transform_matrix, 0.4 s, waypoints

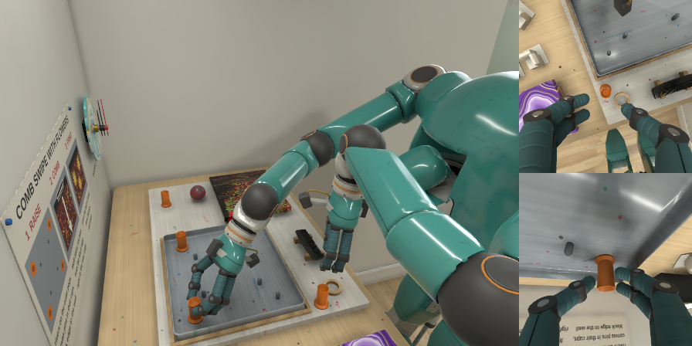R 626 112 61, 55 29 -78, -46 89 0, 26, tips 0 -22 145, 12 20 146, -12 22 147. L 365 104 152, 13 -3 -99, -19 -98 1, 41, tips 0 30 146, 12 -29 146, -12 -29 147. Base. Camera 558 630 613, -9 -88 -46, -99 10 1
right matrix: -0.692 -0.462 0.555 0.626 -0.358 0.887 0.293 0.112 -0.627 0.004 -0.779 0.061; gripper: 0.026; thumb: 0.000 -0.022 0.145; index: 0.012 0.020 0.146; middle: -0.012 0.022 0.147
left matrix: 0.973 -0.192 0.130 0.365 -0.189 -0.981 -0.035 0.104 0.135 0.009 -0.991 0.152; gripper: 0.041; thumb: 0.000 0.030 0.146; index: 0.012 -0.029 0.146; middle: -0.012 -0.029 0.147
base: 0.000 0.000 0.000

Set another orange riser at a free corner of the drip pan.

right matrix: -0.692 -0.462 0.555 0.626 -0.357 0.887 0.293 0.112 -0.627 0.004 -0.779 0.070; gripper: 0.038; thumb: 0.000 -0.031 0.145; index: 0.012 0.029 0.146; middle: -0.012 0.029 0.147
